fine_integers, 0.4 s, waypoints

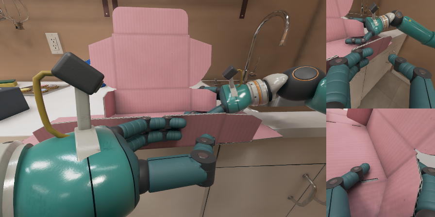R 519 -96 933, 36 86 -36, 91 -24 32, 51, tips 0 -29 144, 12 40 147, -12 39 146. L 331 -45 972, 54 -82 -17, -80 -57 18, 33, tips 0 23 146, 12 -22 147, -12 -31 148. Base. Head -3 24. Camera 200 -4 1071, 92 -4 -40, -5 -100 0
51859,-9574,93326,-16412,-15773,-14265,5149,0,-2925,14387,1152,3962,14705,-1151,3906,14637,33086,-4500,97162,18157,-7692,13838,3261,0,2331,14559,1152,-2190,14676,-1151,-3091,14807,0,0,0,-468,4129

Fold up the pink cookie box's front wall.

51835,-9672,91983,-16543,-15972,-14171,5579,0,-3489,14545,1152,3558,14659,-1152,3917,14642,31287,2819,95567,17272,-9980,13699,4867,0,3311,14558,1151,-3227,14677,-1152,-3248,14667,-3,-3,-1,-467,4127
